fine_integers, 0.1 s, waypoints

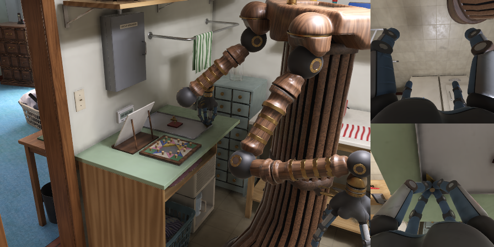R 176 -668 33, 0 0 -100, 3 -100 0, 10, tips 0 -15 179, 15 0 180, 0 15 180, -15 0 179. L 80 622 137, 0 0 -100, 0 -100 0, 195, tips 0 110 179, 110 0 179, 0 -110 179, -110 0 179. Base. Camera 823 1430 959, -21 -89 -39, -97 23 1
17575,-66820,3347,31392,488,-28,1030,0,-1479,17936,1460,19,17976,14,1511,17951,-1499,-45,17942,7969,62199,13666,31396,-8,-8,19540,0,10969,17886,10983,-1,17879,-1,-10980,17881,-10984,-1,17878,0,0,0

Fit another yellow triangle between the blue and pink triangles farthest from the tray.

17575,-66820,4147,31391,486,-28,0,0,-688,17398,190,24,17240,15,250,17233,-239,-34,17211,7968,62244,13619,31431,8,-14,19540,0,10969,17886,10983,-1,17879,0,-10980,17881,-10984,-1,17878,33,-20,3
